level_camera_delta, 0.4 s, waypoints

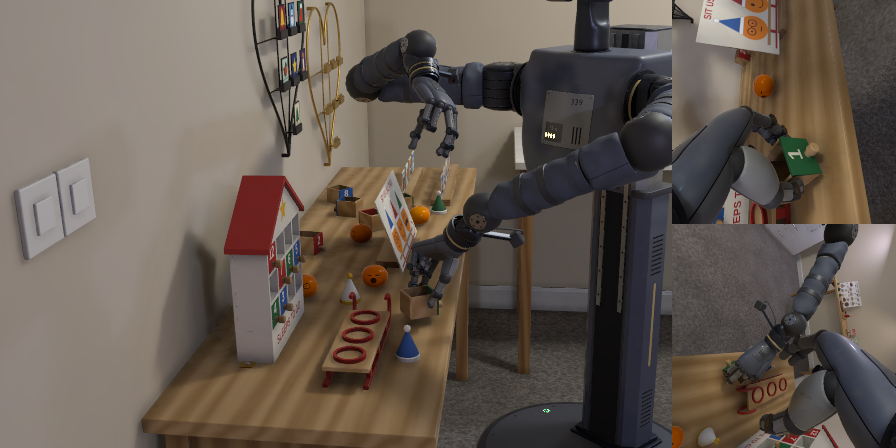R 170 355 1685, -34 91 -25, 59 0 -81, 73, tips 15 3 125, 24 90 126, 6 91 126, -10 41 66, -21 39 59. L 147 617 1546, -39 91 -15, 33 -1 -94, 45, tips 15 -15 124, 24 -75 125, 6 -75 125, -9 -41 57, -21 -40 52. Base. Camera 667, -1 29 96, 100 4 0

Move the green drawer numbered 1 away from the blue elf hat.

R500500500500500500501t500500500i500500500m500500500r500500500l500500499 L498516504501500501485t501482497i499509499m500509498r499499499l500498498 B500500500
